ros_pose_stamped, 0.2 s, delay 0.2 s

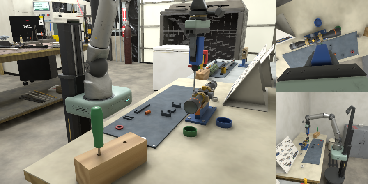R 547 1 268, 0 0 -100, -23 -97 0, 42. Base. Camera 785 -859 378, -48 82 -30, 87 50 -2
pose: {position: {x: 0.5466, y: 0.0008, z: 0.2682}, orientation: {x: 0.993, y: -0.118, z: 0.001, w: 0.001}}
gripper: {position: 0.0419}
base: {forward: 0.0000, left: 0.0000, turn_left: 0.000}

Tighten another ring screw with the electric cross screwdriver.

pose: {position: {x: 0.5466, y: 0.0008, z: 0.2655}, orientation: {x: 0.993, y: -0.118, z: 0.001, w: 0.001}}
gripper: {position: 0.0015}
